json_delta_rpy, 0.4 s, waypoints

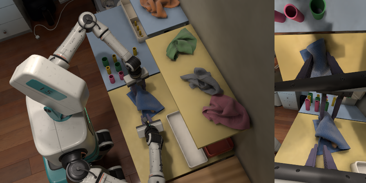R 408 22 19, 7 75 -66, 100 -7 3, 20. L 437 183 20, 1 -9 -100, 99 12 0, 46. Base. Camera 267 -600 1515, 9 46 -88, 93 -35 -9

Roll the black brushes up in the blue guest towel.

{"right": {"position": {"x": 4.0, "y": -0.2, "z": -0.9}, "rotation": {"roll": -0.5, "pitch": 0.6, "yaw": -0.3}, "grip": 0.09}, "left": {"position": {"x": 0.0, "y": 0.1, "z": -0.3}, "rotation": {"roll": 0.2, "pitch": -0.1, "yaw": -0.1}}, "base": {"forward": -0.1, "left": 0.0, "turn_left": 0.0}}
